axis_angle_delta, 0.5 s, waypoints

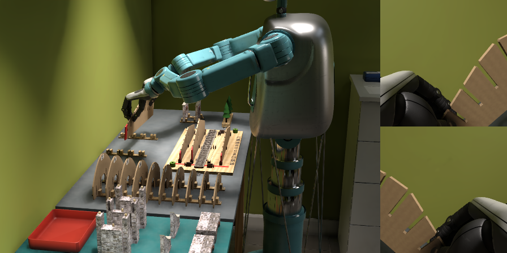R 592 -111 150, 21 0 -98, 98 -4 21, 0, tips 15 39 124, 25 53 126, 6 54 125. L 603 93 143, 21 0 -98, -98 4 -21, 0, tips 15 -39 124, 24 -54 125, 6 -54 125. Base. Camera -46 2170 817, 19 -93 -31, -98 -20 0

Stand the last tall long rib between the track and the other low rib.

right position: -19.2 -3.2 5.3; rotation: 0.02 0.46 -0.89 8.6; thumb: 0.1 1.0 -0.3; index: -0.3 -0.6 -0.3; middle: -0.1 -0.4 -0.2
left position: -16.5 -3.5 5.3; rotation: 0.04 0.47 -0.88 8.7; thumb: 0.1 -1.1 -0.4; index: -0.1 0.5 -0.2; middle: 0.0 0.4 -0.2
base: 0.0 0.0 0.0
